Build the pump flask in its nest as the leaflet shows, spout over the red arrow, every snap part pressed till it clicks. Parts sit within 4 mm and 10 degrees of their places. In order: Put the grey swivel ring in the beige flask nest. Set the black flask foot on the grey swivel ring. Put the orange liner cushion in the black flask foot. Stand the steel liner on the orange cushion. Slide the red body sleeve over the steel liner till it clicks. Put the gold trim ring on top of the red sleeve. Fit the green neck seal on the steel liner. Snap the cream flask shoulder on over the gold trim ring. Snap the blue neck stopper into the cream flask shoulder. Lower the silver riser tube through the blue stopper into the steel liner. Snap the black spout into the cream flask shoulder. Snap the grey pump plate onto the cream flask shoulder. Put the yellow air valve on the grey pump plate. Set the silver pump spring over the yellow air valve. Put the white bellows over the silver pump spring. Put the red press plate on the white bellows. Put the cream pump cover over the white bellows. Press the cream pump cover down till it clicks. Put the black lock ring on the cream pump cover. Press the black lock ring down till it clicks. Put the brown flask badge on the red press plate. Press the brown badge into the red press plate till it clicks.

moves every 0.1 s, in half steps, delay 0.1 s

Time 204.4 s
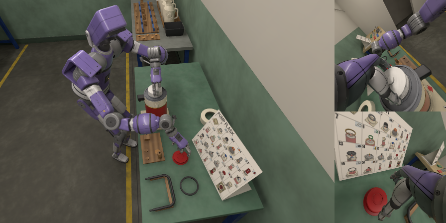C548 R520753400499600499580500440096t515489623i524605625m507605626r490540566e425708417 L480703479500600499486501599087t515506624i524404625m506404625r490457556e488699563

L500500500t500499500i500500501m500500501
Lt500501500i500499500m500499500
L500498500t500501500i500499500m500498500
Lt500502501i500498500m500498500
Lt500502500i500497500m500497500
Lt500505499i500493499m500493500r500501504
Lt500502500r500502506
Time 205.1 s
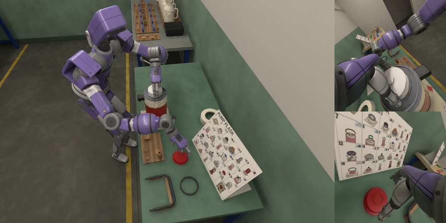C548 R520753400500600499580500440096t515489623i524605625m507605626r490540566e425708417 L480703479500600500486500599096t515511624i524399625m506399626r490458557e488699562

Lr500503507
Li500499500r500501505
R500502500 L500496500r500500504
R500510500500494500500 L500480500
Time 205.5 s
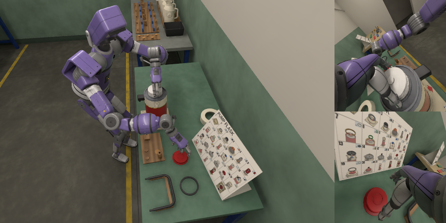C548 R520753400500600499580500440096t515489623i524605625m507605626r490540566e425708417 L480703479500600500486500599096t515511623i524395624m506395626r490460564e488699562

R499520498502488499500 L502462503
R499530498502482499500 L510454515493498500500
R499540498500476500500 L519450530487496499500
R500542500499474498500 L535458558482492497500
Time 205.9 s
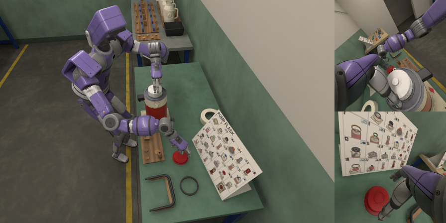C548 R520760400500600500587500451096t515489623i524605625m507605626r490540566e424709417 L482693482501600495485505599096t515511623i524395624m506395626r490459566e490695564

R500540500501476497500 L546470580476490496500
R500538500502484499500 L552482590476488496500
R500532500 L553492592481486496500
R500518500500498500500 L550504589486484497500
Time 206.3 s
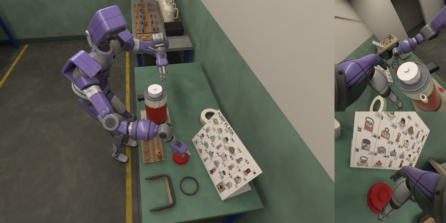C548 R520767400500600501592500462096t515489623i524605625m507605626r490540566e424710417 L492689498505598480478521595096t515511623i524395624m506395626r490459566e485696582

L550512589489482498500e433510597
R500500500 L550518589492480498500e430506587
L550526589496476498500e428502577
L547532586500476500500e433502562
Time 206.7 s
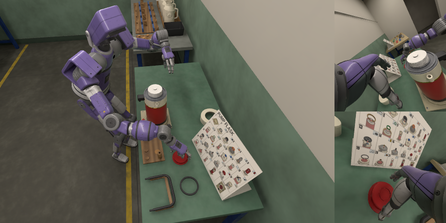C548 R520769400500600501593500463096t515489623i524605625m507605626r490540566e424710418 L503691517510596473465529589096t515511623i524395624m506395626r490459566e470698604

L545538585503474501500e437506547
L543544582507472503500e446510534
L540548579509470504500e455512522
L541552576511468507500e462512515
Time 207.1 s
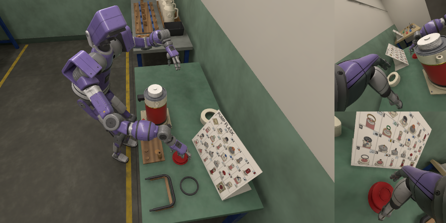C548 R520769400500600500593500462096t515489623i524605625m507605626r490540566e424711418 L512700536514596477447527581096t515511623i524395624m506395626r490459566e456700614

L538552571514468510500
L534554564515470512500
L530554559515470512500
L526552552515470512500
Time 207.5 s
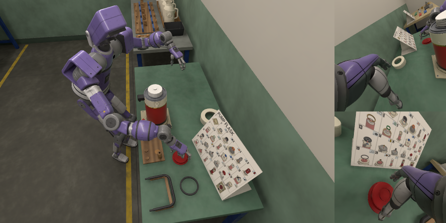C548 R520769400500600501593500462096t515489623i524605625m507605626r490540566e424710418 L520712552510599489428515568096t515511623i524395624m506395626r490459566e449702617

L523548544514472515500
L520540535511478514500
L514530526508482509500
L506514513505490504500
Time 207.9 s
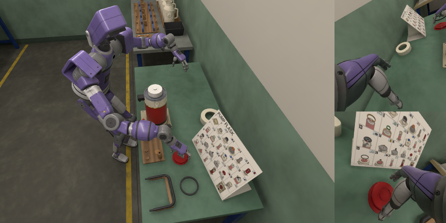C548 R520769400500600500593500462096t515489623i524605625m507605626r490540566e424710418 L524722562501600499415501553096t515511623i524395624m506395626r490459566e449700618

L499504503
L500500500
hold
R500502500
R503514501
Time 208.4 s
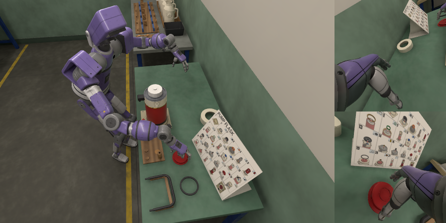C548 R520769400500600500593500462096t515489623i524605625m507605626r490540566e424710418 L524723562500600500414500552096t515511623i524395624m506395626r490459566e449700618

R504526500498500501500
R503532501
R501532502
R499520498
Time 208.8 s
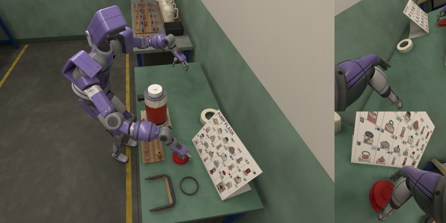C548 R521775400500600500593500462096t515489623i524605625m507605626r490540566e426711421 L524723562500600500414500552096t515511623i524395624m506395626r490459566e449700618

R500506500
hold
Rt500506501i500497501m500498500
Rt500509501i500495501m500496500
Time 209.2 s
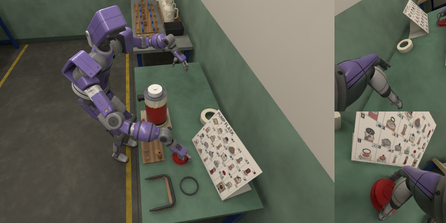C548 R521776400500600500593500462096t515489623i524605625m507605626r490540566e426711421 L524723562500600500414500552096t515511623i524395624m506395626r490459566e449700618

hold
Rt500505500i500496500m500496500
Rt500505500i500496500m500496500
Rt500505500i500496500m500496500
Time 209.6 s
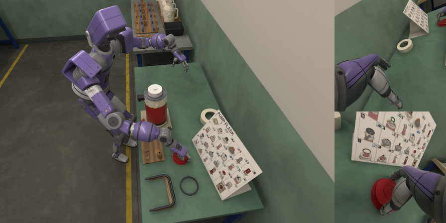C548 R521776400500600500593500462085t515499624i524598626m506600626r490540566e426711421 L524723562500600500414500552096t515511623i524395624m506395626r490459566e449700618

Rt500501500i500501500m500496500
Rt500502500i499500500m500500499
Rt500508501i500497501m500498500r500500499
Rt500515501i500493501m500495500r500500497
Rt501517500i500492501m500493500
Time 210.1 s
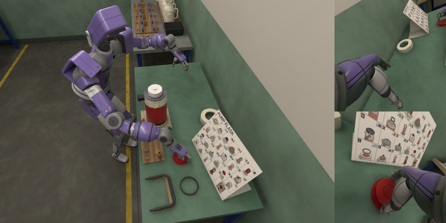C548 R521776400500600500593500462082t515501624i524598626m506599625r490540565e426711421 L524723562500600500414500552096t515511623i524395624m506395626r490459566e449700618

Rt501515500m500492500r500500497
Ri499492501r500500497
hold
Rr500500497
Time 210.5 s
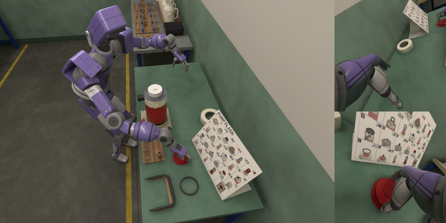C548 R521776400500600500593500462080t515502624i524597626m506598625r490540562e426711421 L524723562500600500414500552096t515511623i524395624m506395626r490459566e449700618

hold
Rr500501497
R500496500
R498478501500498500500
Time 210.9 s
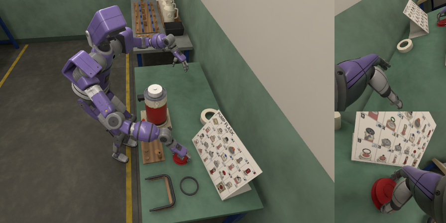C548 R521776400500600500593500462080t515502624i524597626m506598625r490541558e426711421 L524723562500600500414500552096t515511623i524395624m506395626r490459566e449700618

R496456505500496500500r500501499
R491430515500490500500e474488467
R487410527500486500500e467482459
R482402535500482500500r500501499
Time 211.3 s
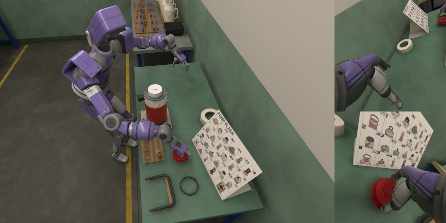C548 R520767401500600499594500466080t515502624i524597626m506598625r490542557e423710417 L524723562500600500414500552096t515511623i524395624m506395626r490459566e449700618

R479404542503482501500
R477404546503482501500
R474406549501482502500
R474408552501482502500
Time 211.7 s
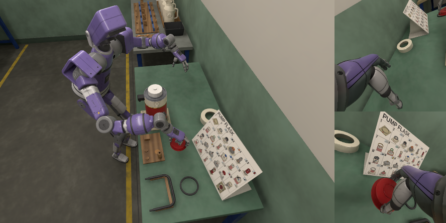C548 R515746410501600500598499478080t515502624i524597626m506598625r490543556e417706410 L524723562500600500414500552096t515511623i524395624m506395626r490459566e449700618

R472408553501480502500
R472412556501480502500
R471412559500482500500
R469416563501482502500
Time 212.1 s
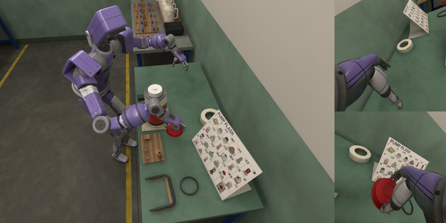C548 R509726421501600499600499492080t515502624i524597626m506598625r490543556e416702406 L524723562500600500414500552096t515511623i524395624m506395626r490459566e449700618

R469420563501482502500
R469420567501482502500e520470494
R467424571501480502500
R463430573501480502500
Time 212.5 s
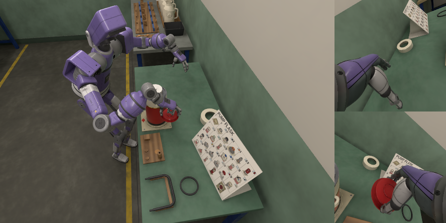C548 R502708435501600499600499505080t515502624i524597626m506598625r490543556e419696404 L524723562500600500414500552096t515511623i524395624m506395626r490459566e449700618

R463434576501482502500
R460438582501482502500
R459446585501482502500e536466508
R457456589500480500500e531456504
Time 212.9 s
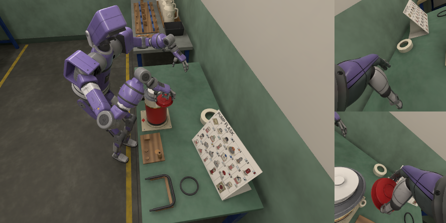C548 R492693453501600499598500521080t515502624i524597626m506598625r490543556e428689406 L524723562500600500414500552096t515511623i524395624m506395626r490459566e449700618

R455468593500480500500e530450502
R456492592501482502500e529472512
R459516585503484501500e527500523
R473534558503488501500
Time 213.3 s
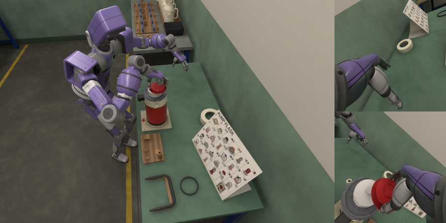C548 R483688471501600499595500532080t515502624i524597626m506598625r490543556e433683408 L524723562500600500414500552096t515511623i524395624m506395626r490459566e449700618

R486542530501492502500
R495528510
R499510503501498502500
R502500499
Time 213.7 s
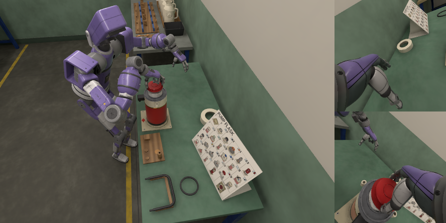C548 R479695479501600499592500538080t515502624i524597626m506598625r490543556e434687410 L524723562500600500414500552096t515511623i524395624m506395626r490459566e449700618

hold
hold
R500502500
R502506499
R503508501
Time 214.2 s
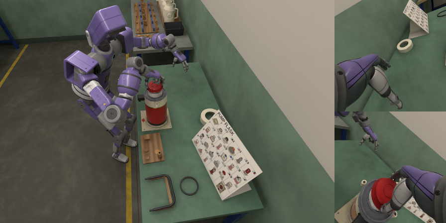C548 R479695479500600500592500539080t515502624i524597626m506598625r490543556e433687410 L524723562500600500414500552096t515511623i524395624m506395626r490459566e449700618

R503510501
R501510502
R500510500
R500510500
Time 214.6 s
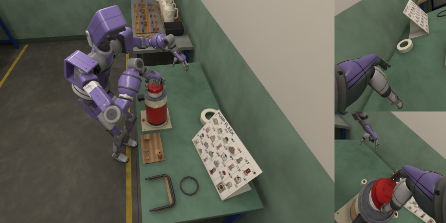C548 R480697479500600500592500539080t515502624i524597626m506598625r490543556e433688410 L524723562500600500414500552096t515511623i524395624m506395626r490459566e449700618

R500510500
R500506500
hold
R500504500
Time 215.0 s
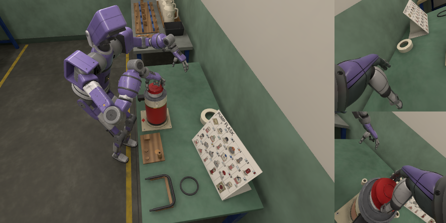C548 R480699479500600500592500539080t515502624i524597626m506598625r490543556e432689410 L524723562500600500414500552096t515511623i524395624m506395626r490459566e449700618

hold
hold
R500500500
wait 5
Rt500507501i499496501m500496501
Rt500501500i500500501m500500501
Rt500499500i500501500m500501500
Rt500499500i500501500m500502500
Rt500498500i500502500
Rt500498500i500503500m500503500
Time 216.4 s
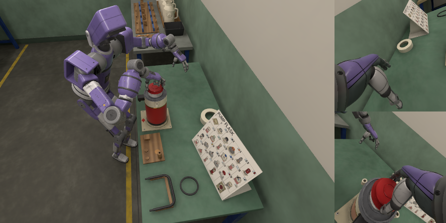C548 R480699479500600500592500539085t515500624i524599626m506600626r490543556e432689410 L524723562500600500414500552096t515511623i524395624m506395626r490459566e449700618

Rt500491500i500506499m500506500r500499504
Ri500503499m500504500r500499505
Ri500501500m500501500r500499505
Ri500499500m500498500r500499505
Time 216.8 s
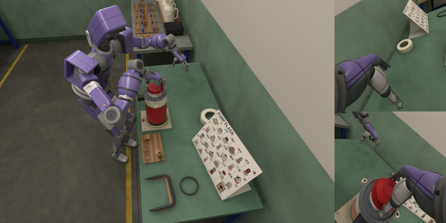C548 R480699479500600500592500539096t515491624i524603625m506605626r490542560e432689410 L524723562500600500414500552096t515511623i524395624m506395626r490459566e449700618

Ri500501500r500499505
Rr500499504
hold
hold
R499478498i500499500 L510508482t500491501i500508501m500505500
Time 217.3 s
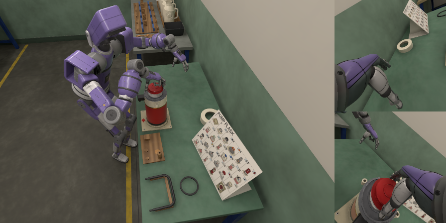C548 R480699479500600500592500539096t515491624i524604625m506603626r490540566e432689410 L524723562500600500414500552096t515511623i524395624m506395626r490459566e449700618

R499456498502498499500 L522516460499498498500t500486501i500514501m500511500
R498440497503494493500 L532524439498496497500t500486501i500513501m500511500
R495430492506490487500 L539530423498494497500t500489500i500511500m500511500
R490416480510486482500 L544532416498494497500t500489500i500510500m500512500
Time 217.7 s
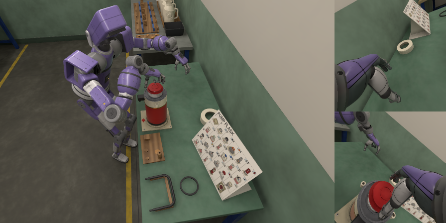C548 R480691479502600501591498541096t515491624i524603625m506603626r490540566e434685410 L529726555501600500414501550076t515498625i524408626m506405626r490459566e455702614

R486406466512482478500 L545534410497496495500t500490500i500510500m500512500
R477416446512484478500 L544534413497496495500t500496500i500504500m500506500
R470432427513488480500 L544534413497496495500t500497500i500504500m500505500
R464460409511490484500 L544534413497496495500t500500499i500501500m500501500
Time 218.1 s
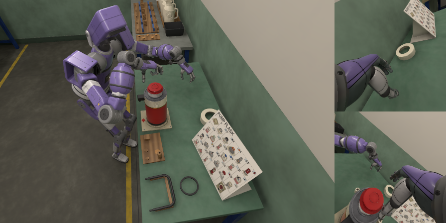C548 R477672472517598510584480550096t515491624i524603625m506603626r490540566e428680404 L539733536503600498412503547053t515487625i524420626m506418626r490459566e465710598

R462486399509494485500 L544534413497494495500t500495499i500504499m500504499r500500499
R462510396507500489500 L544536413500494496500t499500500i500501500m500501500r500500501
R465526397505504492500 L546538412498496494500t500495500i500503500m500504500r500500499
R469540403502506496500e390538494 L544536416497496495500t500501500i500499500m501500500r500500501
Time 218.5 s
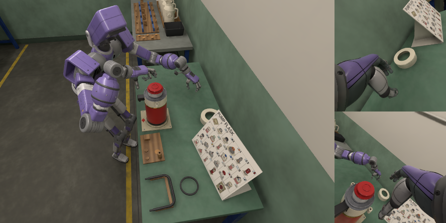C548 R470667451528594518579467551096t515491624i524603625m506603626r490540566e404686394 L549741517505600497410506544047t515484624i524423625m506422625r490459565e473715580

R473550408502510499500e400540507 L544538416497494495500
R476558413501514502500e415540516 L544540416497494495500m500499500
R476564411498518504500e428542522 L545542414497494495500
R478568417497522507500e448542526 L541544422500494496500
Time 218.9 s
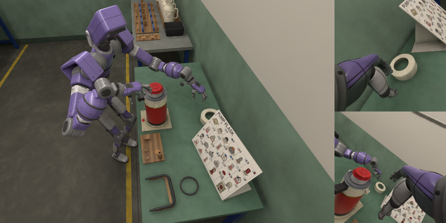C548 R463679428532593517582464544096t515491624i524603625m506603626r490540566e378697396 L560750497509600496409510540048t515485624i524422625m507422625r490459566e479714556

R481572422496524509500 L537546427500496496500
R484576427494528513500 L522546453498498497500
R487578430495532518500 L509544480498498497500
R490576435496534519500 L502528496
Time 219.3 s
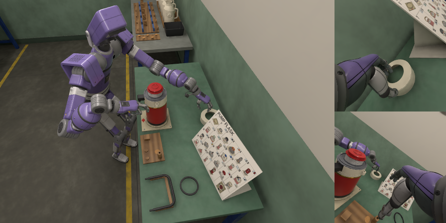C548 R460693412528595510590470531096t515491624i524603625m506603626r490540566e370703400 L567758484511599496408511538048t515485624i524422625m506422625r490459566e481709543

R492570443497534518500
R495568451497534518500
R498564456497532518500 L500502500
R499560458498532520500
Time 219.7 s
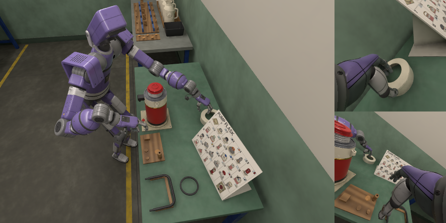C548 R458709399517599502598483507096t515491624i524603625m506603626r490540566e365706403 L567762484512599495408513537048t515485624i524422625m506422625r490459566e480710541

R501556464500532519500
R501546471501526516500e509502499
R500534481500518512500
R501518490502510506500
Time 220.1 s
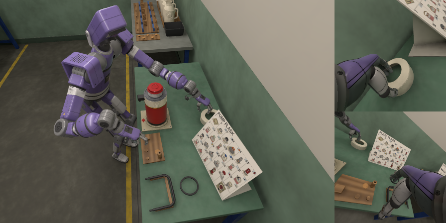C548 R457721391503600500599497485096t515491624i524603625m506603626r490540566e366705403 L567762484512599495408513537048t515485624i524422625m506422625r490459566e480710541

hold
R500500500
hold
L500502500
L500514500
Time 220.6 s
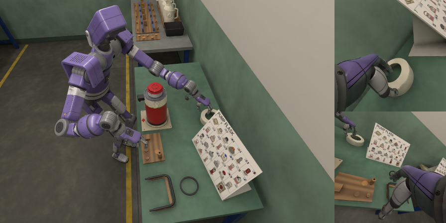C548 R457723390500600501598500481096t515491624i524603625m506603626r490540566e366706403 L567762484512599495408513537048t515485624i524422625m506422625r490459566e480710541

L500526500501500502500
L498534501
L500532500
L500522500
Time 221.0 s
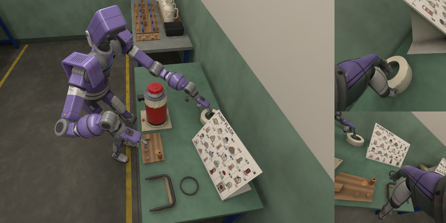C548 R457723390500600501598500481096t515491624i524603625m506603626r490540566e366706403 L567767484511599496408512538048t515485624i524422625m506422625r490459566e480709539

L500506500
hold
Lt500497500i500503500m500503500
Lt500495500i500505500m500505500
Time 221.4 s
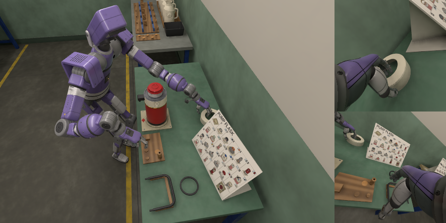C548 R457723390500600501598500481096t515491624i524603625m506603626r490540566e366706403 L567769484511599496408512538048t515485624i524422625m506422625r490459566e480709538

Li500505500m500505500
Lt500496500i500505500m500505500
Lt500497500i500505500m500505500
Lt500497500i500505500m500505500
